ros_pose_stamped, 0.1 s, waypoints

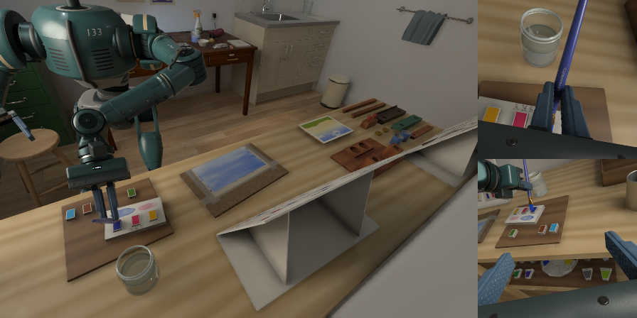R 441 -141 142, 73 57 -38, 56 -82 -14, 110. L 667 128 97, 74 12 -66, 17 -99 1, 11. Base. Camera 1005 303 531, -72 23 -65, 24 97 7
right_pose: {position: {x: 0.4412, y: -0.1410, z: 0.1422}, orientation: {x: -0.804, y: -0.210, z: -0.511, w: 0.219}}
right_gripper: {position: 0.1100}
left_pose: {position: {x: 0.6666, y: 0.1280, z: 0.0968}, orientation: {x: -0.907, y: -0.081, z: -0.413, w: 0.031}}
left_gripper: {position: 0.0106}
base: {forward: 0.0000, left: 0.0000, turn_left: 0.000}

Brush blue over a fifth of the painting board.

right_pose: {position: {x: 0.4412, y: -0.1411, z: 0.1423}, orientation: {x: -0.804, y: -0.210, z: -0.511, w: 0.219}}
left_pose: {position: {x: 0.6852, y: 0.1319, z: 0.0962}, orientation: {x: -0.907, y: -0.081, z: -0.413, w: 0.031}}
left_gripper: {position: 0.0000}
base: {forward: 0.0002, left: 0.0000, turn_left: 0.000}
